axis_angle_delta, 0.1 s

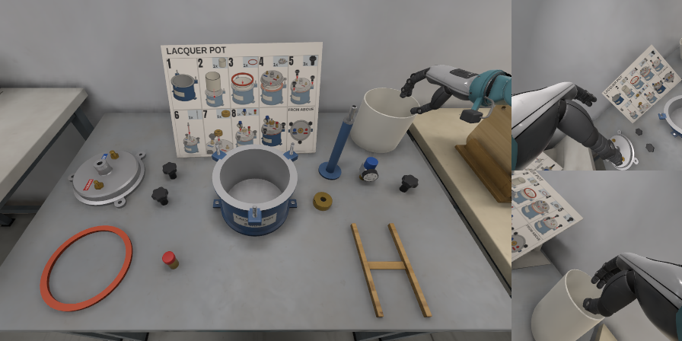R 685 -391 941, 41 15 -90, 85 30 44, 32, tips 15 24 124, 21 70 125, 4 70 125. L 501 218 1262, 0 0 -100, -100 0 0, 96, tips 15 12 123, 21 -106 124, 4 -106 125. Base. Head 0 50. Camera 179 0 1277, 64 0 -77, 0 -100 0

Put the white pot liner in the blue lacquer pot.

right position: -0.2 -0.6 -0.2; gripper: 2.7; thumb: 0.0 0.4 0.0; index: 0.0 -0.4 0.0; middle: 0.0 -0.5 0.0
left position: 0.0 0.0 0.0
base: 0.0 0.0 0.0
